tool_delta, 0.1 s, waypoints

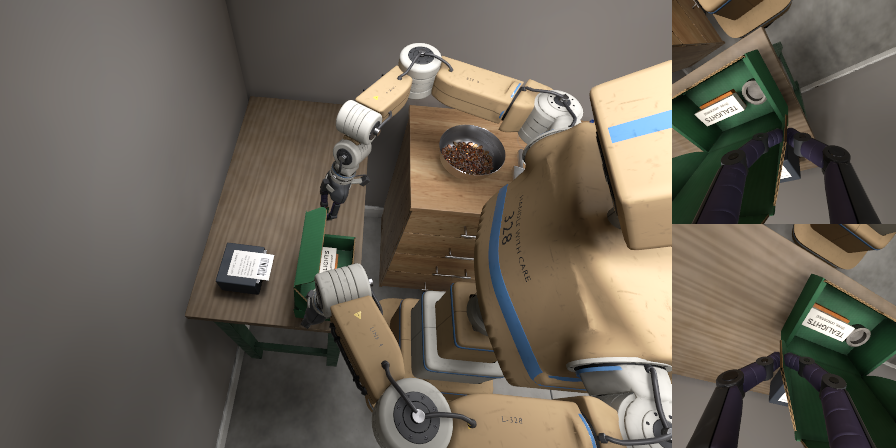R -3 839 506, -25 96 -11, 30 -3 -95, 0, tips 0 -8 146, 0 6 146. L -29 838 239, -22 96 16, -48 4 -87, 0, tips 0 7 146, 0 -7 146. Base. Camera 1856, 3 87 49, 100 -3 0

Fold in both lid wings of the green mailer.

R500506501498500511500t500516492i500479488 L501494501501500488500t500483492i500521489 B499500500
